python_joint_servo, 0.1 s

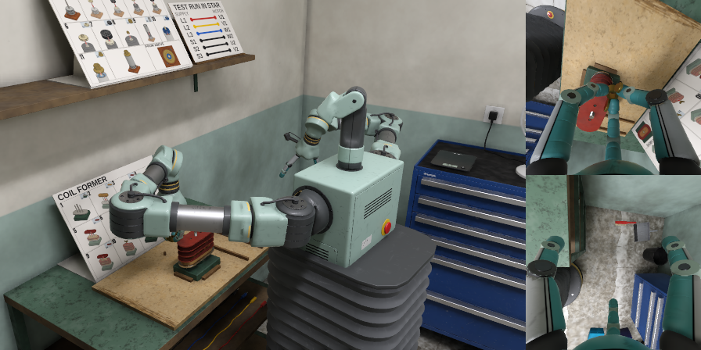R joints 100 72 -86 133 -141 114 -51, 430 -356 205, 39 -14 -91, -28 -96 2, 142, tips 0 -82 147, 71 41 147, -71 41 147. L joints 98 51 -91 112 -121 114 83, 455 250 170, 0 0 -100, 52 85 0, 14, tips 0 14 145, 14 -8 145, -13 -7 146. Torso joints 389. Camera -520 998 878, 59 -71 -39, -76 -65 1
right.servo_j([1.746, 1.249, -1.505, 2.329, -2.456, 1.996, -0.897])
right.gripper.move(0.142)
right.move_thumb(0.000, -0.082, 0.147)
right.move_index(0.071, 0.041, 0.147)
right.move_middle(-0.071, 0.041, 0.147)
left.servo_j([1.710, 0.883, -1.582, 1.955, -2.111, 1.993, 1.440])
left.gripper.move(0.014)
left.move_thumb(0.000, 0.014, 0.145)
left.move_index(0.014, -0.008, 0.145)
left.move_middle(-0.013, -0.007, 0.146)
torso.move(0.389)

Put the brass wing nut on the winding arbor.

left.servo_j([1.661, 0.804, -1.493, 1.968, -2.154, 2.067, 1.959])
left.gripper.move(0.001)
left.move_thumb(0.000, 0.008, 0.142)
left.move_index(0.004, -0.003, 0.141)
left.move_middle(-0.004, -0.003, 0.142)
